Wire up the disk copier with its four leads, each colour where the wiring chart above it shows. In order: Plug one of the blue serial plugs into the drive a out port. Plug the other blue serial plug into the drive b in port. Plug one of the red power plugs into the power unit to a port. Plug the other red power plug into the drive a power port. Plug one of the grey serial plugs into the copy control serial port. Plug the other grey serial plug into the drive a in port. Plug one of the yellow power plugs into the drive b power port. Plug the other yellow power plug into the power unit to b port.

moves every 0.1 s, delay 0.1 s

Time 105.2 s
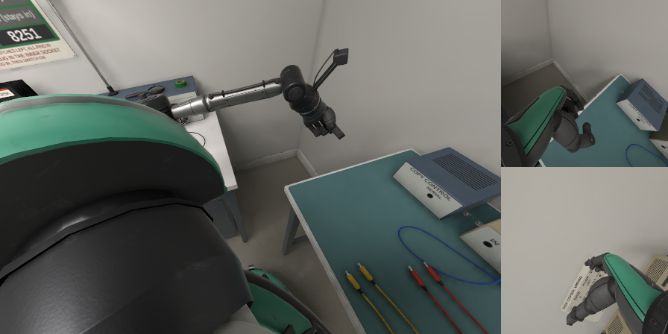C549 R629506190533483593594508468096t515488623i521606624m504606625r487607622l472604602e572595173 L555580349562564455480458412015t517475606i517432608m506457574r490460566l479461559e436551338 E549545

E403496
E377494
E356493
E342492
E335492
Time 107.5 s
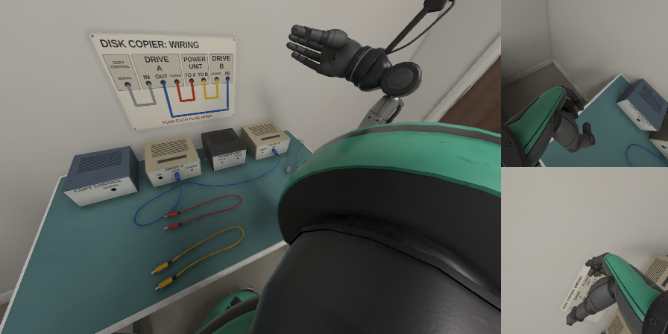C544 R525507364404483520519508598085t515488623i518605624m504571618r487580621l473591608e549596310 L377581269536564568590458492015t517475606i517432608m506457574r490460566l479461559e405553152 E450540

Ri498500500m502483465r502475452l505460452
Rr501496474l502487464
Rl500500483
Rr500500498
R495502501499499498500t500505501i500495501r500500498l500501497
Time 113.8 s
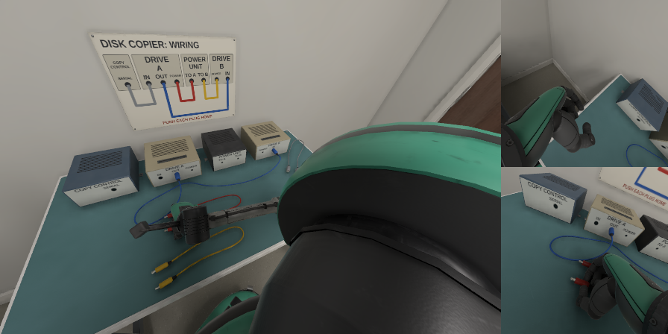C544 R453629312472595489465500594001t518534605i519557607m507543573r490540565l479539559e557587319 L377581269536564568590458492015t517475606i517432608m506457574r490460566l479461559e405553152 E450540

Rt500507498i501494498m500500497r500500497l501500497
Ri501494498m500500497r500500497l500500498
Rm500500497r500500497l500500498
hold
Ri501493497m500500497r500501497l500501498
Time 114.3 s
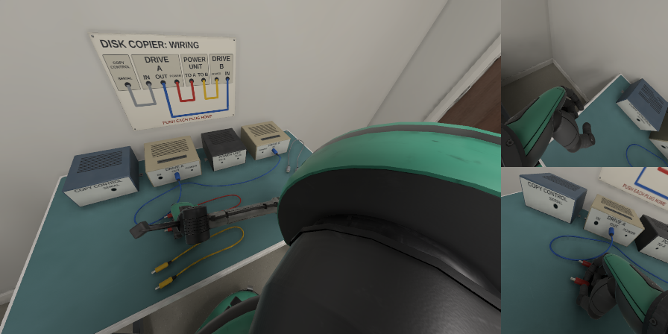C544 R453629312472595489465500594000t518535605i519557607m507544568r490540560l479540554e557587319 L377581269536564568590458492015t517475606i517432608m506457574r490460566l479461559e404553152 E450540

hold
R501499500t501511495i502489495m500500497
R502491501t502516491i503485491m500501498r499501499l500501499
R503482506499502500500t502515492i503486492m500501498e500493508
R506476513498505499500t501511495i502490495m500501498r500501499l500501499
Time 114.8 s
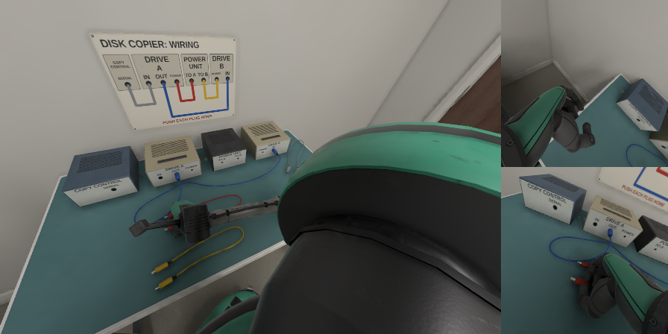C544 R454626312473596489465501594000t518536606i519556607m507544564r490541557l478541552e558587319 L377581269536564568590458492015t517475606i517432608m506457574r490460566l479461559e405553152 E450540

R508476523495508501500t500508497i501492497r500501499l500501499
R511479534492512505500t501508496
R514484541491514511500r500501499
R517489545493513517500i502492495e541461508
R520492544494514519500
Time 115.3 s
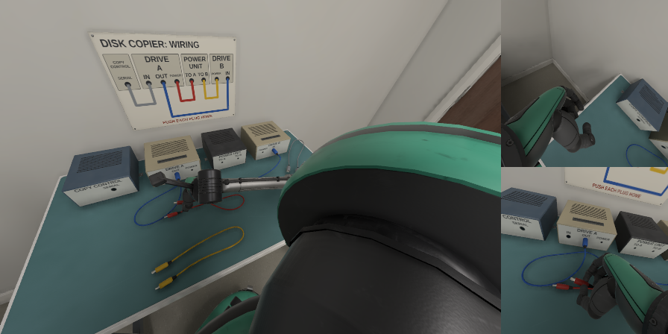C544 R459615329459590484483509598000t518535606i518556608m507545562r490543556l478542551e565578324 L377581269536564568590458492015t517475606i517432608m506457574r490460566l479461559e405553152 E450540

R522494539494518517500t501509495i502491494
R523497533492522511500t501508496i501492496
R524499526489525505500
R523500521485527500500e503492502
R522501517482527496500t501510495i502490495e498499503
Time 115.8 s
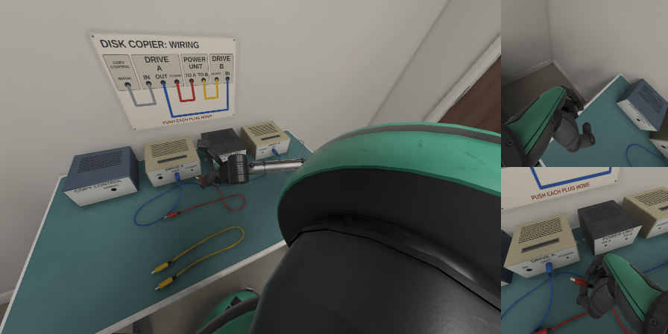C544 R470613347436577492518525595000t518535606i519556608m507545562r490543556l478542551e580560326 L377581269536564568590458492015t517475606i517432608m506457574r490460566l479461559e405553152 E450540

R521502514480526495500t501512494i502489493e496504501
R521503512478525496500t502514493i502487492e496505500
R520504513477525497500t502516491i501486491e497506500
R519505514477524499500t503517490i502485490
R517506516480522501500t503518489i504484489
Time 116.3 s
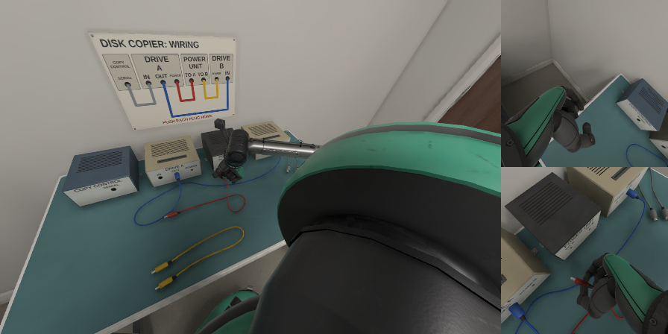C544 R481614355437577493560554559000t518536606i519556608m507545562r490543556l478542551e579561326 L377581269536564568590458492015t517475606i517432608m506457574r490460566l479461559e405553152 E450540

R513508518485519502500
R507508518490515503500
R501507516495510503500
R498506511498505502500
R499502505t502513492i503487492
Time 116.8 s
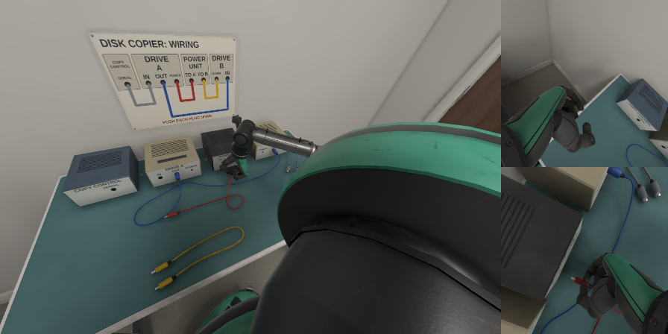C544 R485618365431573495569567528000t518536606i519556608m507545562r490543556l478542551e577566325 L377581269536564568590458492015t517475606i517432608m506457574r490460566l479461559e405553152 E450540

R500500501t501509495i502491495r500501499l500500499
Rt501508496i502492496
hold
Rr499500500l501500500
R500500500
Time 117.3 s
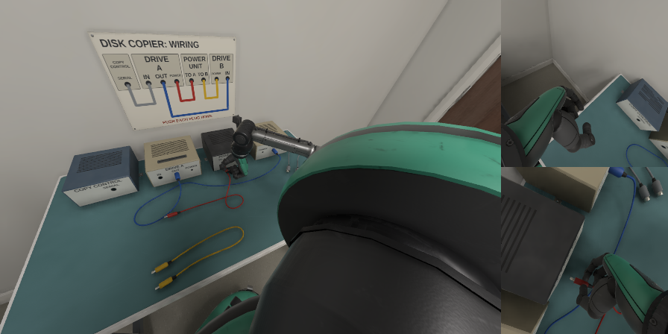C544 R485618365431573496569567528000t518535606i520556608m507545562r490544555l478542550e577566325 L377581269536564568590458492015t517475606i517432608m506457574r490460566l479461559e405553152 E450540

hold
hold
R498500505500501500500
R495501509
R495501509
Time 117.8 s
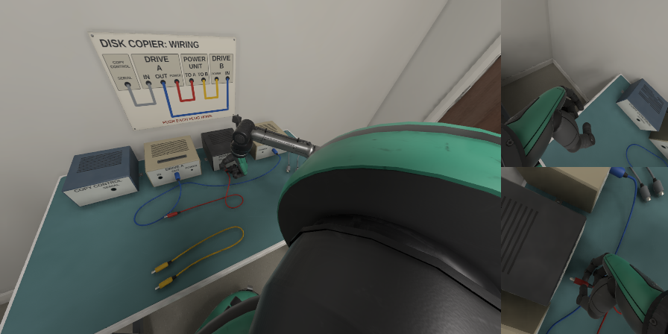C544 R484619367431573496569567527000t518535606i520556608m507545562r489543555l478542550e577566325 L377581269536564568590458492015t517475606i517432608m506457574r490460566l479461559e404553152 E450540

R497500507
R499499505
R498499503
R498500503
R498500504
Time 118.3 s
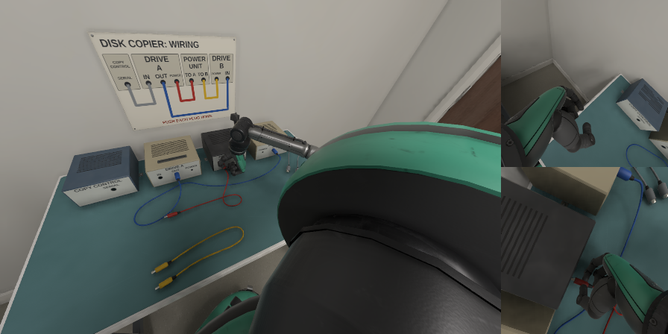C544 R483619370431573496569567527000t518535606i520556608m507545562r489543555l478542550e574568326 L377581269536564568590458492015t517475606i517432608m506457574r490460566l479461559e404553152 E450540

R498499505i500491494
R497498506t503511494i501490493
R497498506501500500500t503513493i502488492
Rt504514493i503486492
R498499504t505515492i501485491
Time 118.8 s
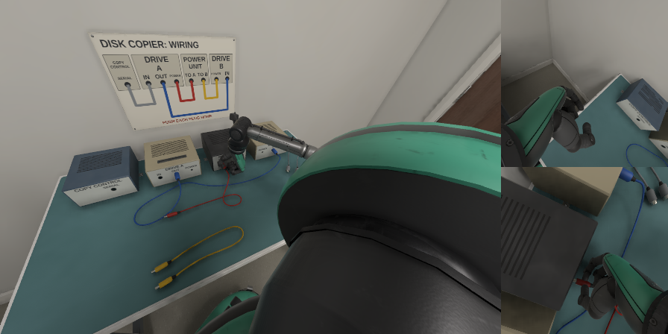C544 R482619371432573496570567527000t516536605i521556607m507545562r489543555l478542550e572569327 L377581269536564568590458492015t517475606i517432608m506457574r490460566l479461559e404553152 E450540

Rt506517490i503484489
hold
Ri504484489
hold
hold
R501500499
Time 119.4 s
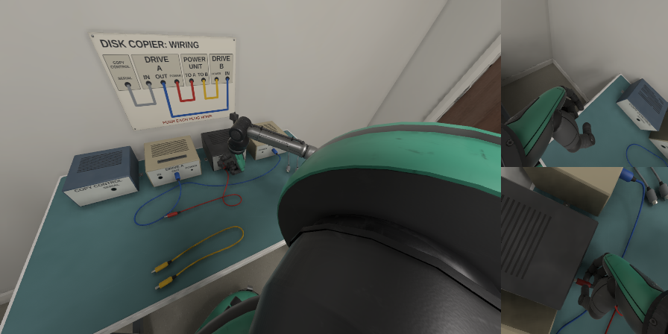C544 R482619371431573497569567527000t515536605i519556608m507545562r489543555l478542550e572569327 L377581269536564568590458492015t517475606i517432608m506457574r490460566l479461559e404553152 E450540

R504500494
R504500493
R503500494t503513493i503487492
R502499496t502508496i502491495
Rt502507497i502493496
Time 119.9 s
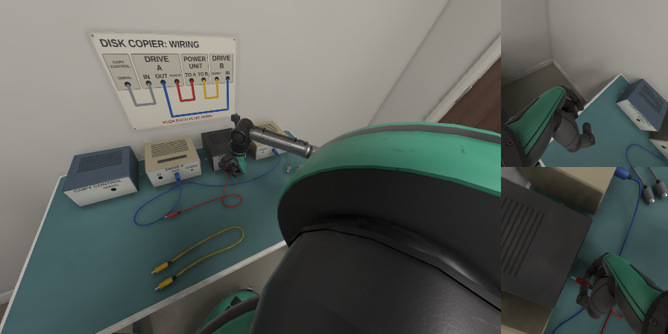C544 R484619368431573497569567527000t519536606i519556608m507545562r489543555l478542550e575568325 L377581269536564568590458492015t517475606i517432608m506457574r490460566l479461559e405553152 E450540

hold
Ri501492496
R500500500
hold
hold
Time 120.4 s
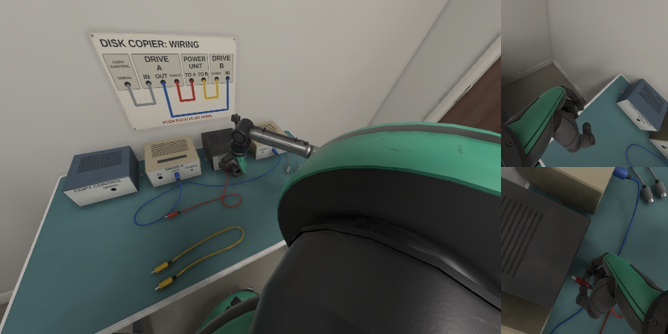C544 R484619368431573497569567527000t519535606i519556608m507545562r489543555l478542550e575567325 L377581269536564568590458492015t517475606i517432608m506457574r490460566l479461559e405553152 E450540

R500499501502498501500
R500499501504496502500
R499499502503497502500
R498499504
R498500505
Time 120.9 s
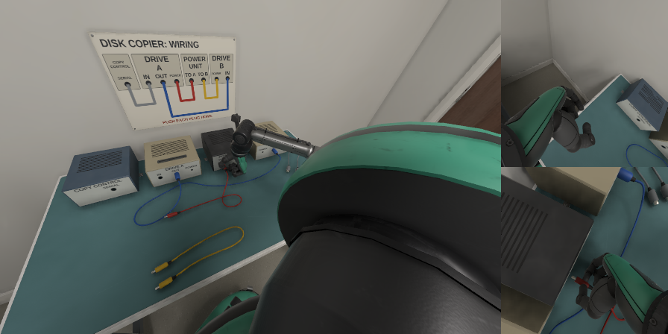C544 R483618369430571497567567533000t519535606i519556608m507545562r489543555l478542550e576567325 L377581269536564568590458492015t517475606i517432608m506457574r490460566l479461559e404553152 E450540

R498500504
R498500504
R498500504
R498499504t501510496i501490494
R498498505t502512495i502489493
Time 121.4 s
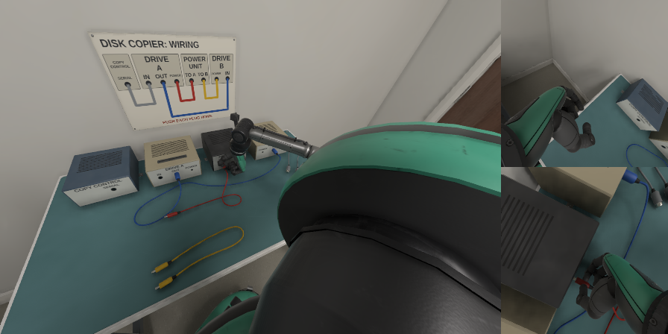C544 R482618371430571496567567532000t518535606i519556608m507545562r489543555l478542550e574568326 L377581269536564568590458492015t517475606i517432608m506457574r490460566l479461559e404553152 E450540

Rt503513494i503487492
Rt503515492i503486490
Rt503516491i503484489
Rt503517490i504483488
hold
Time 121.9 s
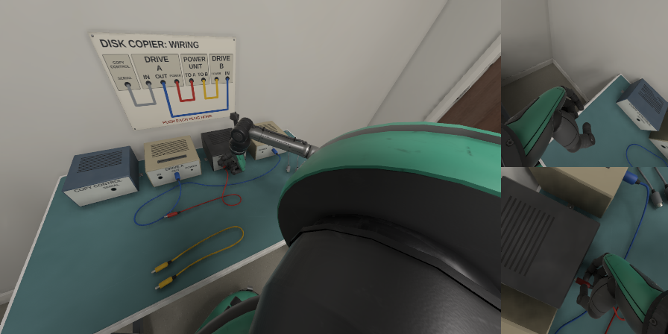C544 R482618371430571496567567532000t518536606i519556608m507545562r489543555l478542550e574568326 L377581269536564568590458492015t517475606i517432608m506457574r490460566l479461559e404553152 E450540

hold
R498499504499502499500t504518489i504482487
R497498506497504498500t504519489
R496497507497503499500
R496497508498502499500
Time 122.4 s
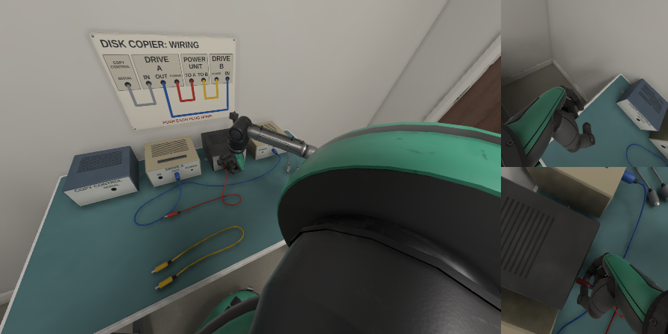C544 R482618372431573497569567528000t517536606i519556608m507545562r489543555l478542550e572569327 L377581269536564568590458492015t517475606i517432608m506457574r490460566l479461559e404553152 E450540

R496498510
R495498511
Rt504519489i504481487
hold
R497498507501500501500
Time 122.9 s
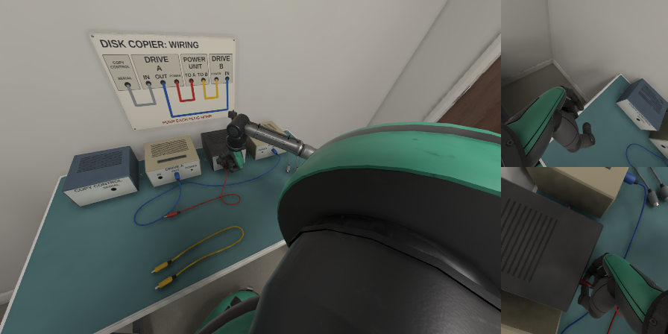C544 R481618373432573496570566526000t516537606i519557608m507545562r489543555l478542550e569570328 L377581269536564568590458492015t517475606i517432608m506457574r490460566l479461559e404553152 E450540

hold
hold
hold
hold
R499499502
R502501498
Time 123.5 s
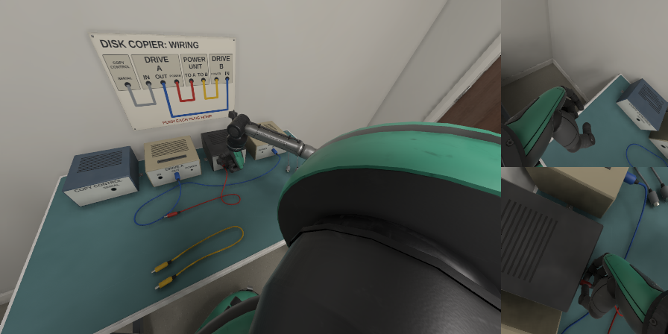C544 R481618374432573497570567526000t515537606i519557608m507545562r489543555l478542550e570570328 L377581269536564568590458492015t517475606i517432608m506457574r490460566l479461559e404553152 E450540

R502501497
hold
Rt503517489i504483488
Rt502513492i502486491
Rt501509495i502490494m500501499
Rt501512493i502488492
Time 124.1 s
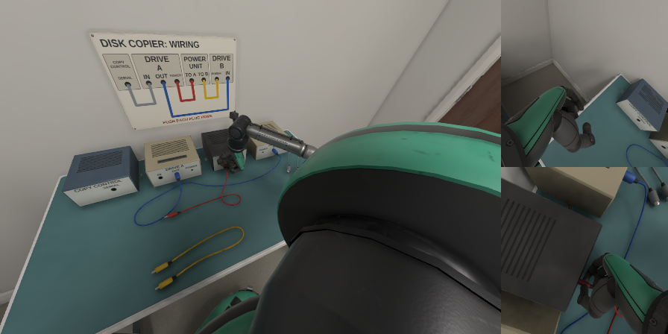C544 R482618372431573497569567527000t517536606i519556608m507545562r489543555l478542550e571569327 L377581269536564568590458492015t517475606i517432608m506457574r490460566l479461559e405553152 E450540

Rt501509495i501491494
Rt502511494i501489493m500500501
Rt501510495i500490494
Rt500506497i499494497
Rt500501500i499499500m500500499
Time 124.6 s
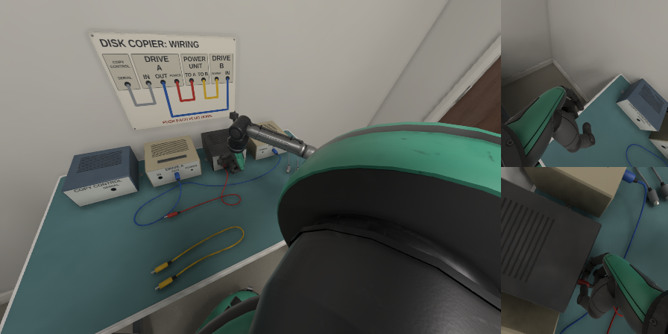C544 R482619372431573497570567526000t517536606i522556609m507546562r489543555l478542550e571569327 L377581269536564568590458492015t517475606i517432608m506457574r490460566l479461559e405553152 E450540

Rt500499500i500501500
Rt500498500i500501500
Rt500498500i500502499
Rt500497499i500502499
Rt500493501i499508499m500499505r500498504l501498502
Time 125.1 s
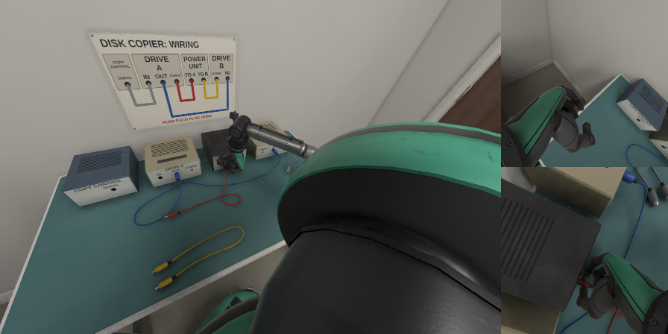C544 R482618372431573497570567526004t517534606i521559609m507546561r489543555l478542550e572569327 L377581269536564568590458492015t517475606i517432608m506457574r490460566l479461559e405553152 E450540

Rt500496500i498506499m500497507r500499503l501498505
Ri498504500m500499506r500498507
Ri498501500m500500506r500499504l500499506
R503496499i499500500m500500506e504493501
R509487495r500500502l500499504
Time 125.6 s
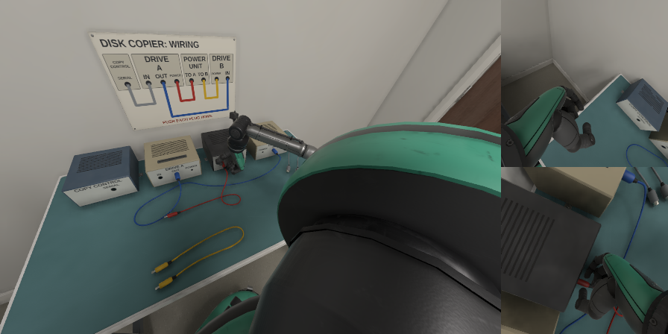C544 R482618372431573497570567526010t517529606i518565608m507544570r490541562l478540557e572569327 L377581269536564568590458492015t517475606i517432608m506457574r490460566l479461559e405553152 E450540

R513477489501499499500
R512470479501495498500m500500501r500500502
R503468471502490496500r500500502
R489472464504485495500
R477479460506483496500
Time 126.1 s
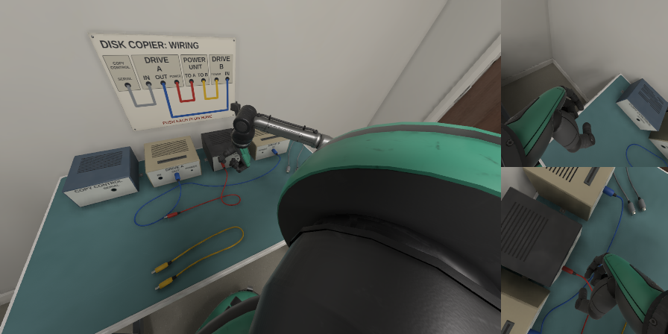C544 R485605361435576492569563536010t517529606i518565608m507543574r490541565l478539560e578560327 L377581269536564568590458492015t517475606i517432608m506457574r490460566l479461559e404553152 E450540

R469486459508482497500r500500501
R466491460508482498500
R466496461509481499500
R468500464510480499500
R471504467511478499500
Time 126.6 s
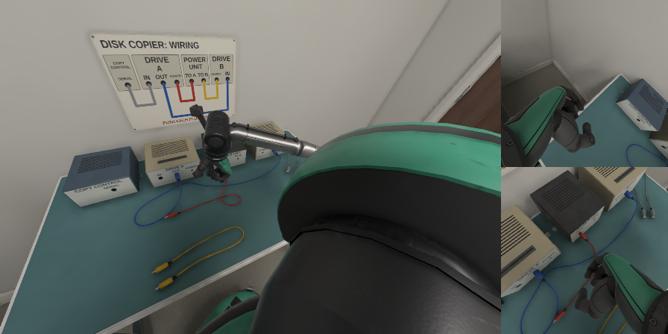C544 R470601339443581484555551566010t517529606i518565608m507543574r490541566l478539560e567566331 L377581269536564568590458492015t517475606i517432608m506457574r490460566l479461559e405553152 E450540

R475507470511475498500
R480510474511473497500
R483511478512472496500
R486512481513472495500
R488514483514472495500
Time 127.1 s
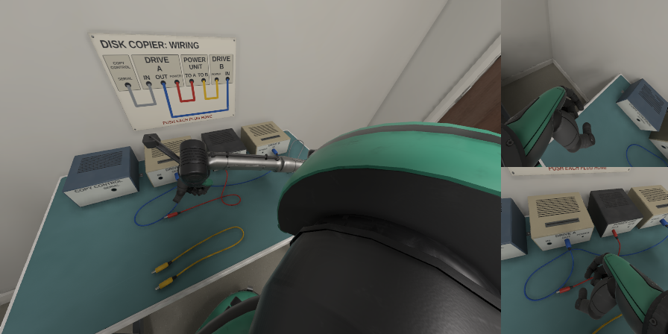C544 R458607324461589478512529595010t517529606i518565608m507543574r490541566l478539560e554574331 L377581269536564568590458492015t517475606i517432608m506457574r490460566l479461559e405553152 E450540

R489515485515472496500
R489516487515473497500
R489516489513475499500
R490516492511479501500e503497502
R492515496507485502500
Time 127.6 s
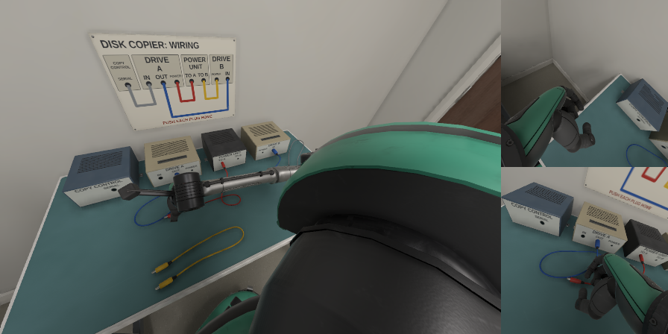C544 R453615318474595486470506595010t517529606i518565608m507543574r490541566l478539560e552575331 L377581269536564568590458492015t517475606i517432608m506457574r490460566l479461559e405553152 E450540

R495511499504491502500
R498505500
R500501500500499501500
hold
hold
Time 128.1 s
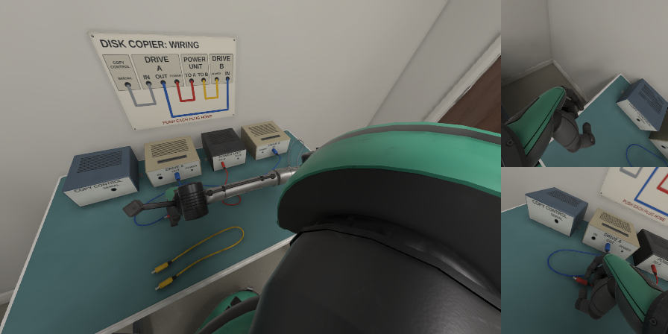C544 R451619317474596488458500591010t517529606i518565608m507543574r490541566l478539560e554574332 L377581269536564568590458492015t517475606i517432608m506457574r490460566l479461559e405553152 E450540

hold
R499508505
R499517508
R499521508
R499520506500499501500
R500516504
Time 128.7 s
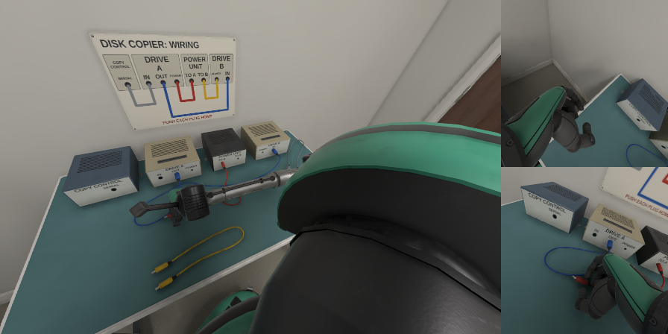C544 R450624320474596488458500591010t517529606i518565608m507543574r490541566l478539560e554575331 L377581269536564568590458492015t517475606i517432608m506457574r490460566l479461559e405553152 E450540

R501511502
R500505500
R501504499i499500501
hold
Rt501499501i499500501
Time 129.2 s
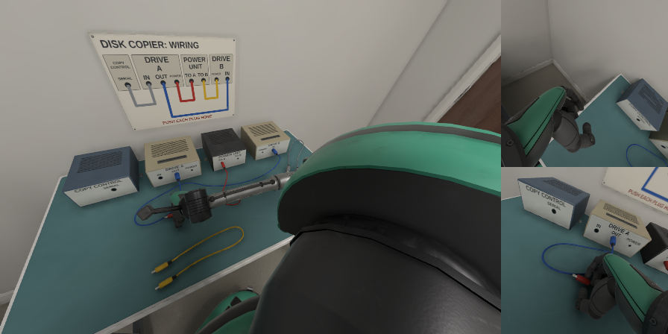C544 R450629321472595488457499591009t517529606i518565607m507543574r490541566l478539560e555575330 L377581269536564568590458492015t517475606i517432608m506457574r490460566l479461559e404553152 E450540

hold
Ri499501501
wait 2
Rt500504501i500496501
hold
Rt500504500i501495500
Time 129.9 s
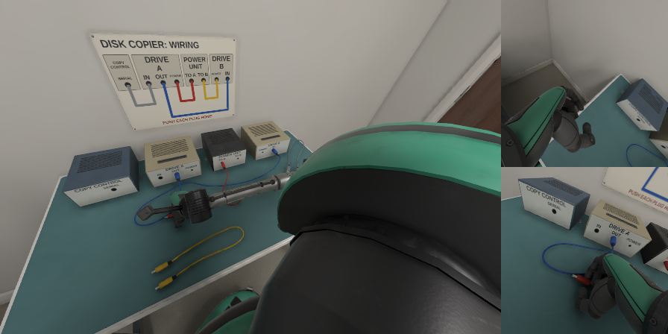C544 R450629321472595488457499590008t518531606i518564608m507543574r490541566l478539560e555575330 L377581269536564568590458492015t517475606i517432608m506457574r490460566l479461559e404553152 E450540

Ri501494500
Rt499502500i500499500
hold
Rt500502500
Rt500502500
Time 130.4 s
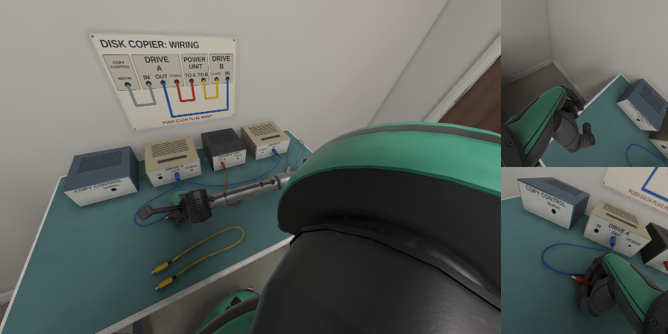C544 R450629321472595488458499591003t518535606i518562608m507543574r490541566l478539560e555575330 L377581269536564568590458492015t517475606i517432608m506457574r490460566l479461559e404553152 E450540

Rt500502500
Rt500502500
hold
hold
hold
hold
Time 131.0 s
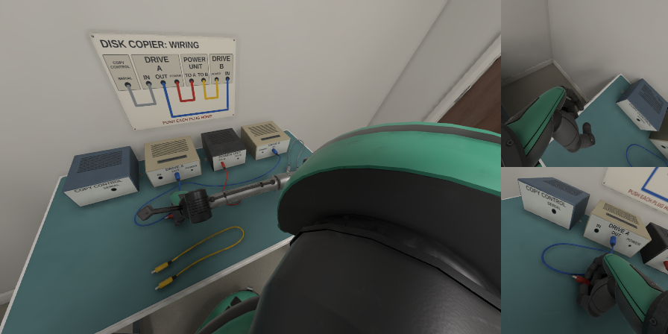C544 R450629321472595488458499591001t518537606i518562608m507543574r490541566l478539560e555575330 L377581269536564568590458492015t517475606i517432608m506457574r490460566l479461559e404553152 E450540

hold
Rt499498499i500498499
Rt500501498i501495498m500500498r500500498l501501498
Rt500504497i501493497m500500497r500500497
R501503499i501493497m500500497l501501497
Rt501505498m500500497r500500497
Rm500500497r500500497l501500498
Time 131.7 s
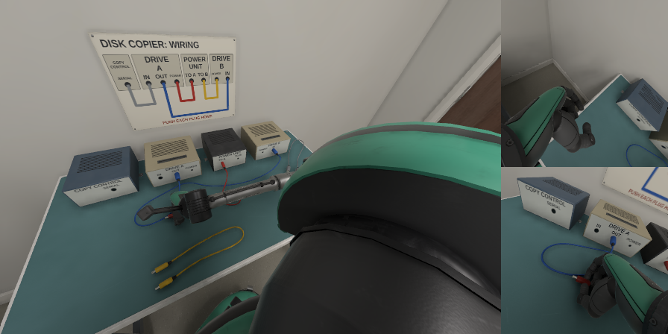C544 R450629322472595488458499591000t518537604i518560606m507543571r490541563l479540558e555575330 L377581269536564568590458492015t517475606i517432608m506457574r490460566l479461559e405553152 E450540

Rm500500497l500500498
Ri501494498m500500497r500500497l500500498
Rm500500497l500500498
Rm500500497r500501497l500501498
R501498498t501509496i502490496m500501498l500501498
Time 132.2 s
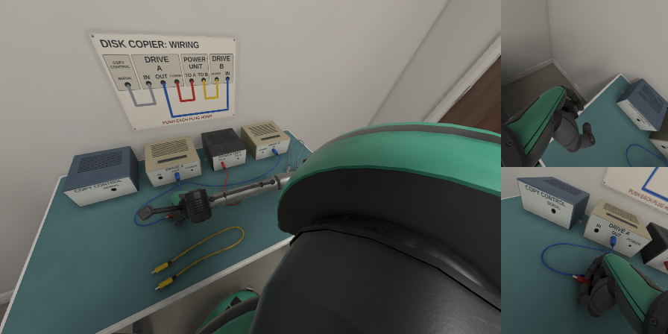C544 R450629322472595488458499591000t518538604i518560606m507544566r490541559l479540554e555575330 L377581269536564568590458492015t517475606i517432608m506457574r490460566l479461559e405553152 E450540

R502491499t502514492i503485492m500501498l500501498
R502482501499502499500i503485492r500501498
R503475505498505499500t501511494i502489494m500501498l500501499
R504476508493511499500t500506497i501493497l500501499
R504483508487520499500t500505498i501494498r500501499e494497504
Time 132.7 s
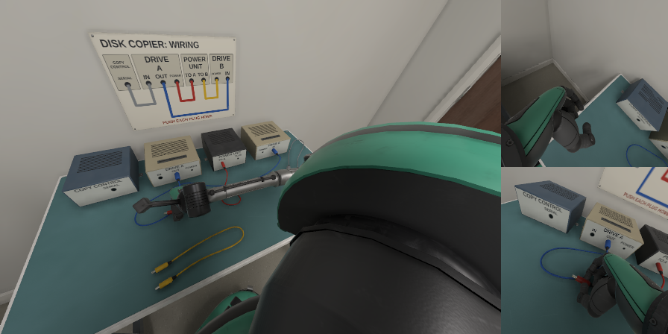C544 R451622322473595487461501592000t518538605i518559606m507545563r490542556l478541551e555574331 L377581269536564568590458492015t517475606i517432608m506457574r490460566l479461559e405553152 E450540

R505488509482526501500t500507497i501492497
R507490511480528503500t501510495i502490495
R509492512480528505500t501509495i502491495
R509493513481528507500t501506497i501494497
R510494514482528508500
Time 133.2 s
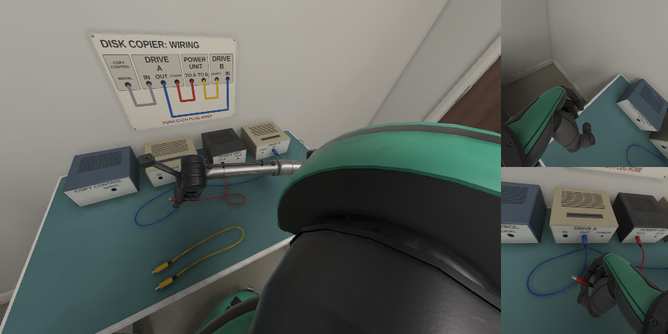C544 R454615327459587473504531595000t518538605i519558607m507545562r490543556l478542551e556573332 L377581269536564568590458492015t517475606i517432608m506457574r490460566l479461559e405553152 E450540

R511494516483529508500e516493499
R512494518484529506500t501507496e513492500
R513495521486529503500
R510499522488529499500t502509495i502492495
R505504523489528494500t502511494i502490494
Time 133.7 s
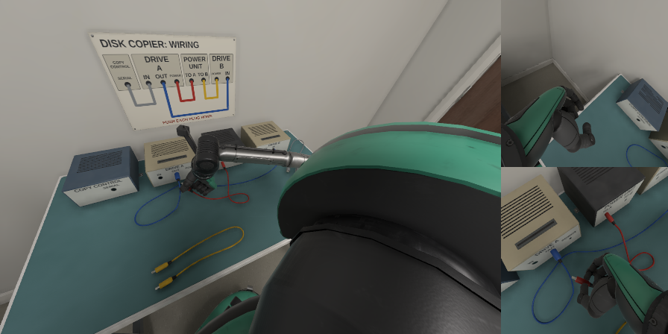C544 R459611337435573478544560567000t518538605i518559607m507545562r490543556l478542551e563570331 L377581269536564568590458492015t517475606i517432608m506457574r490460566l479461559e405553152 E450540

R499509522489525493500t501513493i502488494
R494513521492521497500t501514492i502487493
R493514520495515501500t502516490i503486491
R494511518498509502500
R496507512499504502500t503517490i500485491
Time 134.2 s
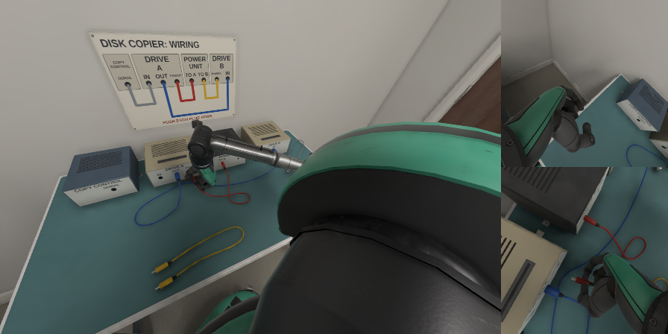C544 R458616349433574494569565531000t517538605i522558607m507545562r490543556l478542551e555576330 L377581269536564568590458492015t517475606i517432608m506457574r490460566l479461559e405553152 E450540

R498503505500502501500t503515491i501486492
Rt503511494i502490495
Rt502507497i501493497
hold
hold
